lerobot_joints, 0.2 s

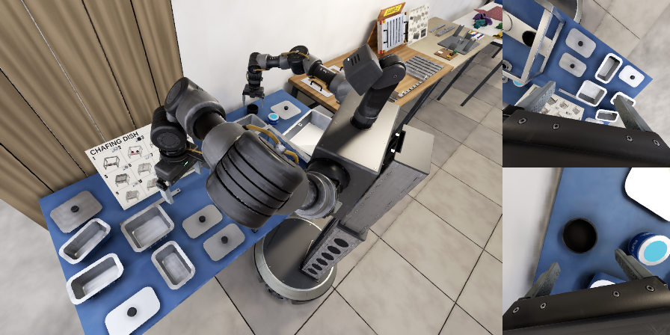R joints 92 28 -123 48 -67 21 6, 647 -417 89, 0 -2 -100, -95 -31 1, 102. L joints -11 140 23 115 -69 45 139, 401 421 432, 0 0 -100, 0 100 0, 110. Torso joints 744. Base. Camera 81 664 987, 27 -56 -78, -85 -51 7
{"right_j1.pos": 92.0, "right_j2.pos": 28.1, "right_j3.pos": -122.8, "right_j4.pos": 48.3, "right_j5.pos": -66.9, "right_j6.pos": 20.8, "right_j7.pos": 6.2, "right_grip.pos": 93, "left_j1.pos": -11.4, "left_j2.pos": 139.6, "left_j3.pos": 22.5, "left_j4.pos": 114.9, "left_j5.pos": -68.6, "left_j6.pos": 44.6, "left_j7.pos": 139.3, "left_grip.pos": 100, "t1.pos": 744.2, "forward.pos": 0.0, "left.pos": 0.0, "turn_left.pos": 0.0}

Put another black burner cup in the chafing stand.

{"right_j1.pos": 87.7, "right_j2.pos": 22.3, "right_j3.pos": -128.4, "right_j4.pos": 30.1, "right_j5.pos": -65.9, "right_j6.pos": 31.8, "right_j7.pos": 4.1, "right_grip.pos": 93, "left_j1.pos": -11.3, "left_j2.pos": 139.5, "left_j3.pos": 22.4, "left_j4.pos": 114.9, "left_j5.pos": -68.7, "left_j6.pos": 44.6, "left_j7.pos": 139.2, "left_grip.pos": 100, "t1.pos": 744.2, "forward.pos": 0.0, "left.pos": 0.0, "turn_left.pos": 0.0}
